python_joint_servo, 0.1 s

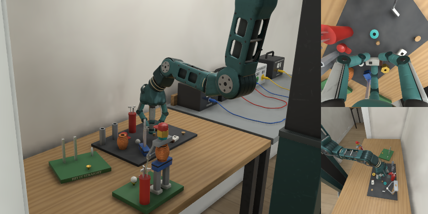R joints 10 2 92 15 -54 156, 464 -44 63, 5 -1 -100, -99 -16 -4, 27, tips 0 -21 151, 17 10 150, -21 12 152. Torso joints 813. Camera -384 936 606, 60 -72 -34, -77 -64 2
arm.servo_j([0.171, 0.028, 1.611, 0.260, -0.939, 2.720])
arm.gripper.move(0.027)
arm.move_thumb(0.000, -0.021, 0.151)
arm.move_index(0.017, 0.010, 0.150)
arm.move_middle(-0.021, 0.012, 0.152)
torso.move(0.813)

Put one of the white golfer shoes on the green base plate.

arm.servo_j([0.119, -0.046, 1.804, 0.236, -0.958, 2.631])
arm.gripper.move(0.012)
arm.move_thumb(0.000, -0.018, 0.149)
arm.move_index(0.012, 0.007, 0.147)
arm.move_middle(-0.011, 0.006, 0.147)
